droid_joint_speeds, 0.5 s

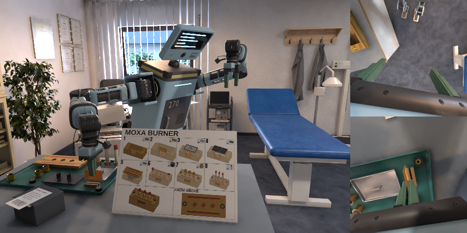R joints 117 116 -109 93 -95 80 -49, 191 -706 63, -1 -1 -100, 47 -88 0, 3. L joints 121 18 -68 91 106 -115 80, 428 60 374, 0 0 -100, 0 100 0, 110. Torso joints 474. Base. Camera 1073 -1267 512, -61 77 -21, 79 62 -1

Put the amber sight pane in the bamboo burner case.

[0.00, -0.09, 0.10, 0.62, -0.04, 0.17, 0.68, 1.00, -0.01, 0.00, -0.01, 0.00, -0.01, 0.01, 0.00, 0.00, 0.003, 0.000, 0.000, 0.000]
